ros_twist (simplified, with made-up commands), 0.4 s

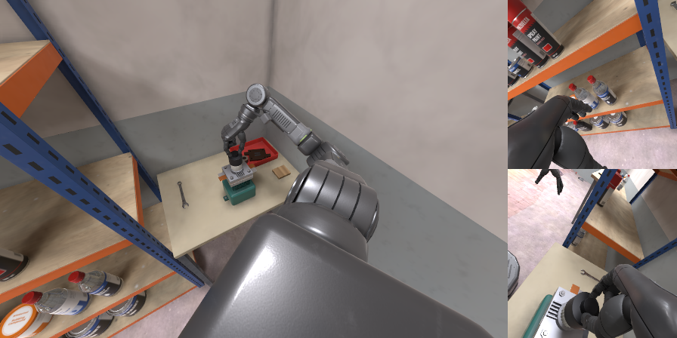R 354 -449 275, -3 2 -100, 59 80 0, 10, tips 14 30 124, 15 66 125, 7 45 63, -10 43 56, -22 42 51. L 329 198 143, 0 0 -100, -100 8 0, 96, tips 15 12 123, 21 -106 124, 4 -106 125, -13 -107 122, -28 -104 102. Base. Head -58 47. Camera 31 -70 716, 36 -57 -74, -85 -53 0

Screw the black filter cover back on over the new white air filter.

right_twist: {linear: {x: -0.002, y: 0.001, z: -0.023}, angular: {x: -0.01, y: 0.02, z: 0.00}}
right_gripper: {position: 0.000}
right_thumb: {thumb_x: 0.000, thumb_y: 0.000, thumb_z: 0.000}
right_index: {index_x: 0.000, index_y: 0.000, index_z: 0.000}
right_middle: {middle_x: 0.000, middle_y: 0.000, middle_z: 0.000}
right_ring: {ring_x: 0.000, ring_y: 0.000, ring_z: 0.000}
right_little: {little_x: 0.000, little_y: 0.000, little_z: 0.000}
left_twist: {linear: {x: 0.000, y: 0.000, z: 0.000}, angular: {x: 0.00, y: 0.00, z: 0.00}}
left_gripper: {position: 0.096}
left_thumb: {thumb_x: 0.000, thumb_y: 0.000, thumb_z: 0.000}
left_index: {index_x: 0.000, index_y: 0.000, index_z: 0.000}
left_middle: {middle_x: 0.000, middle_y: 0.000, middle_z: 0.000}
left_ring: {ring_x: 0.000, ring_y: 0.000, ring_z: 0.000}
left_little: {little_x: 0.000, little_y: 0.000, little_z: 0.000}
cmd_vel: {linear: {x: 0.000, y: 0.000}, angular: {z: 0.000}}
head: {pan: 0.00, tilt: 0.00}
